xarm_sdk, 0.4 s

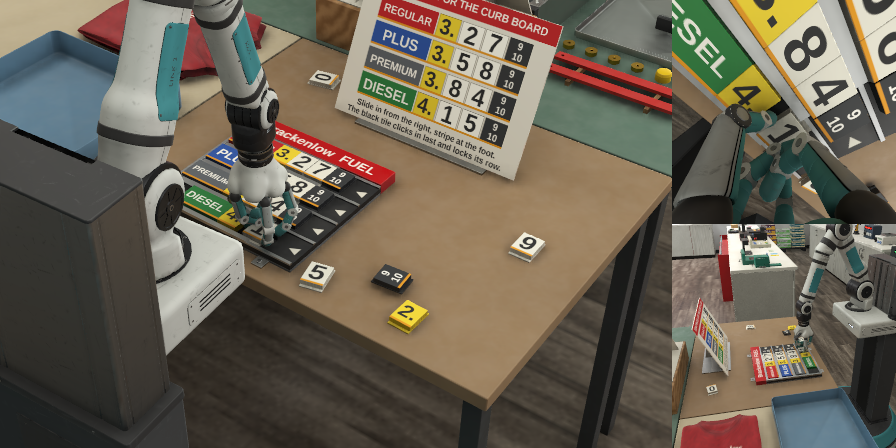R 391 34 32, 0 -2 -100, -7 -100 2, 41, tips 0 -28 147, -20 7 93, 16 24 147, -17 24 148, 13 4 121. Base. Camera -823 -895 1280, 65 42 -63, 54 -84 0
arm.set_servo_cartesian([391.3, 34.0, 31.6, 178.7, 0.0, -3.9])
arm.set_gripper_position(223)
arm.move_thumb(0.0, -27.6, 146.8)
arm.move_index(-20.1, 6.6, 92.7)
arm.move_middle(15.9, 24.3, 147.5)
arm.move_ring(-16.9, 24.3, 147.6)
arm.move_little(12.8, 4.4, 120.8)
base.move(0.0, 0.0, 0.0)

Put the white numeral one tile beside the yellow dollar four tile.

arm.set_servo_cartesian([391.9, 33.7, 30.8, 178.7, 0.0, -4.0])
arm.set_gripper_position(341)
arm.move_thumb(0.0, -49.1, 144.3)
arm.move_index(-20.1, 6.3, 93.3)
arm.move_middle(18.8, 29.2, 148.1)
arm.move_ring(-22.2, 29.3, 145.7)
arm.move_little(14.5, 4.8, 119.0)
